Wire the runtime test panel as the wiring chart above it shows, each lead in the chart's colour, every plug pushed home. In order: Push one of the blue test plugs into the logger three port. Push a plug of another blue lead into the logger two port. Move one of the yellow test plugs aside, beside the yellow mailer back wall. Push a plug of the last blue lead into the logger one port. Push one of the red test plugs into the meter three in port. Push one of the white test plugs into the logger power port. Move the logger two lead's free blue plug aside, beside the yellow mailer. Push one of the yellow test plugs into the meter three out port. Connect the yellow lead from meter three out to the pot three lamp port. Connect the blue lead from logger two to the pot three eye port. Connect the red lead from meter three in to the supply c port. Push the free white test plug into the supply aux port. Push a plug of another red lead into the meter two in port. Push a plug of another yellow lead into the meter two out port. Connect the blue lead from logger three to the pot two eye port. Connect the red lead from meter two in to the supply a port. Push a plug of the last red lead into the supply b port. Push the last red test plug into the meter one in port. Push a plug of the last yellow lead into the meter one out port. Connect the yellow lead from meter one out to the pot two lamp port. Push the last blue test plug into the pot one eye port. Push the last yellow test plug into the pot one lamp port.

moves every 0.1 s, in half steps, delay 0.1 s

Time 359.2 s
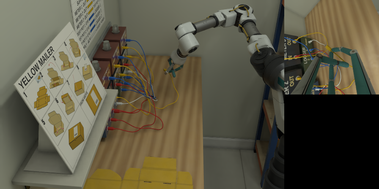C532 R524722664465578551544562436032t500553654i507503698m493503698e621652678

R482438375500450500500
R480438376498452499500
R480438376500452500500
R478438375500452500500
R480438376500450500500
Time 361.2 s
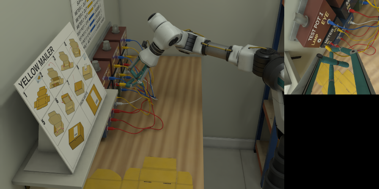C532 R469689574440580509579561489032t500553654i507503698m493503698e548670639

R463514503
hold
hold
hold
hold
R488502497499498502500
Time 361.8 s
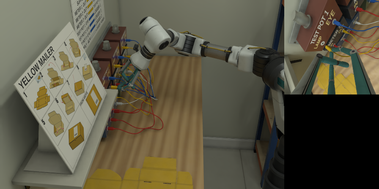C532 R466691574439579509578561489032t500553654i507503698m493503698e547672638

R474508496
R469512497499498502500
R474512496
R482508497
R486506497
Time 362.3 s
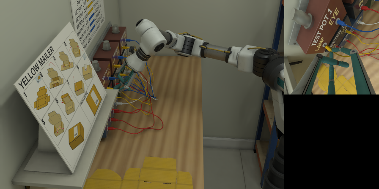C532 R460693574439579508578562490031t500553654i506503698m494503698e547673637

R488498497
R489490500
R491484501
R493482502
R493486502
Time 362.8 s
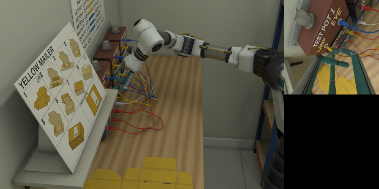C532 R459692574439579508578562490036t500553654i505508698m494508698e546673636

hold
hold
hold
R493492502
R487488501
R478484502
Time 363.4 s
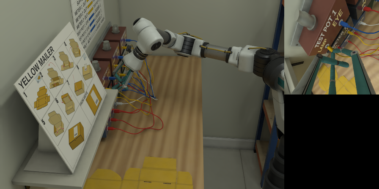C532 R458691574439579508578561490038t500553654i505510699m494510698e546672636

R471484504
R468484505
R468488505
hold
R484500502
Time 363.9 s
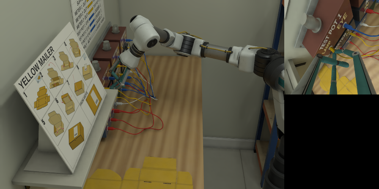C532 R455689574440580508579561490047t500553654i506518699m494518699e544671634

R502510501
R518518498
R520518499
hold
hold
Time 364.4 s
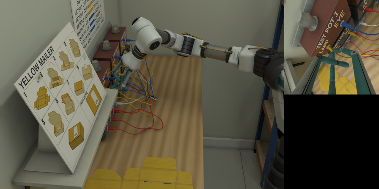C532 R457691574439579508578562490034t500553654i506506698m494506698e545672636

hold
hold
Ri503502500m496502500
Ri505503500m495503500
Ri507504500m493504500
Ri507504501m493504501
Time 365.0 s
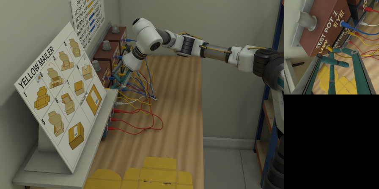C532 R457692574439578508578562490040t500553654i510508698m490508698e546672636

Ri501500501m500499501
Ri498497501m503497501
Ri496496501m504496501
hold
hold
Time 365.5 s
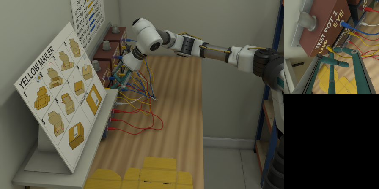C532 R457692574438578508578562490038t500553654i510506700m490506700e546672636

Rm501498500
Rm502497500
Rm502496500
Rm503496500
Rm503496499
R507488498m503496498
R514472497m503497497
R532450495m502497496
R557432492m500501498
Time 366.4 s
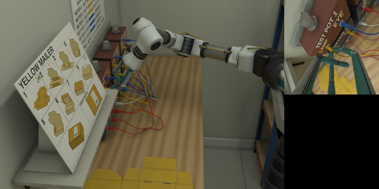C532 R459688574438578508578562490034t500553654i509506700m494502697e546671636

R581428495m497503501
R603438506m497503503e526458534
R616454517e545448556
R625468527e557448567
R626480534e564458568
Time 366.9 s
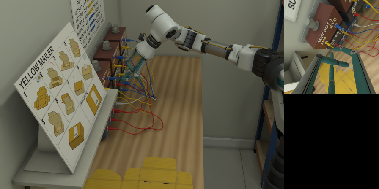C532 R476677575438578508577563490037t500553654i509506700m490505699e551662643

R627490537e566476569
R627494539e568480567
R627494539e567488560
R627492539e564496555
R627494539500502496500e560502549
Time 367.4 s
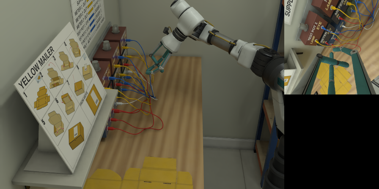C532 R505675584438578508577563490037t500553654i509506700m490505699e565657656

R620494538e560502545
R609494534
R585494525501500498500
R554496515
R526498506
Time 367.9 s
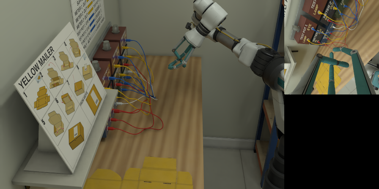C532 R525674591438578508577562489037t500553654i509506700m490505699e574657664

R511498500
hold
hold
hold
Rt500472528i499499500m502499500
Rt500445541i504502500m497502500
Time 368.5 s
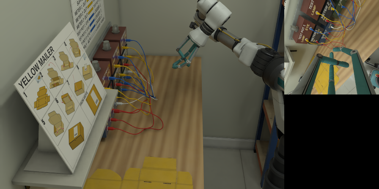C532 R527674592439579508578562489037t500552655i509506700m490505699e575657664

Rt500442535i509504500m492505500
Rt500456517i513507500m486508500
Rt500468506i515508500m485509500
Rt500473503i515509500m484509500
Rt500475501i516509500m485509500
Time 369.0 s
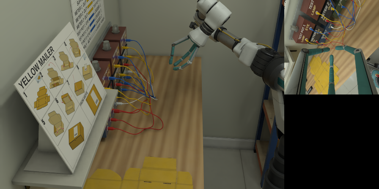C532 R527674592439579508578562489040t500477699i524514700m476514700e575657664

Rt500479500i516509500m484509500
Rt500482500i516509500m484509500
Rt500483500i515509500m484509500
Rt500483500i515509500m485509500
Rt500483500i515509500m485509500
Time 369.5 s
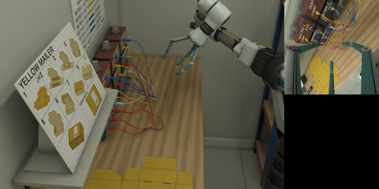C532 R527675592439579508578562489100t500443699i548528700m451528700e575657664

Rt500483500i516509500m485509500
Rt500483500i515509500m485509500
Rt500485500i515509499m485509499
Rt500483500i515509499m485508500
Rt500492501i513507500m488507500
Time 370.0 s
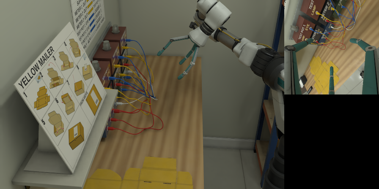C532 R527675592439579508578562489156t500416700i573542700m427542700e575657664

Rt500491500i508504500m492504500
Rm497502500
hold
hold
hold
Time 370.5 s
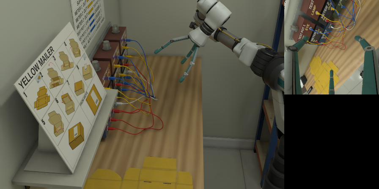C532 R527675592439579508578562489175t500404700i584548700m416548700e575657664

hold
hold
hold
hold
hold
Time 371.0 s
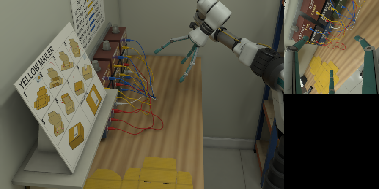C532 R527675592439579508578562489175t500404700i584548700m416548700e575657664

done
